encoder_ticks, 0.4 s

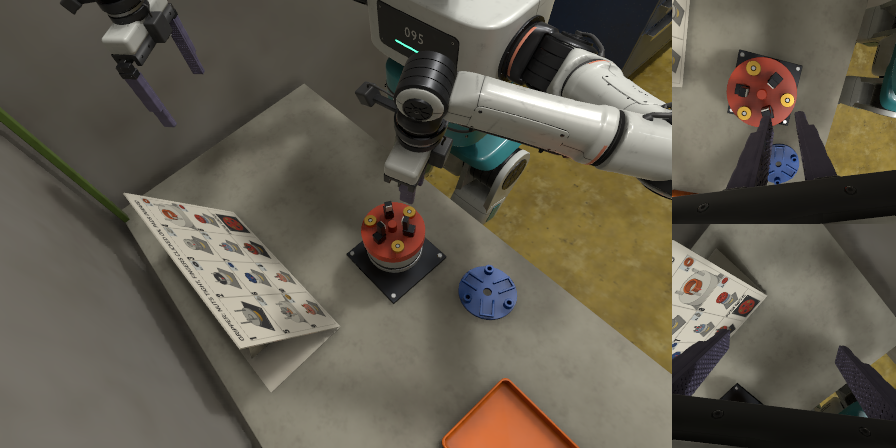R joints 127 22 -105 50 -63 111 -97, 541 -225 362, 0 0 -100, -82 -58 0, 128. L joints 125 53 -96 112 -56 96 -8, 361 196 262, -5 -14 -99, -94 -34 9, 27. Torso joints 368. Base. Camera 654 481 866, -22 -47 -86, -74 65 -16
3490,2301,848,2617,1331,3313,945,128,3472,2653,952,3327,1414,3145,1958,27,368,0,0,2048

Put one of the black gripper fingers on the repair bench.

3491,2300,848,2614,1331,3314,944,128,3545,2603,863,3324,1394,3136,2030,27,367,0,0,2048
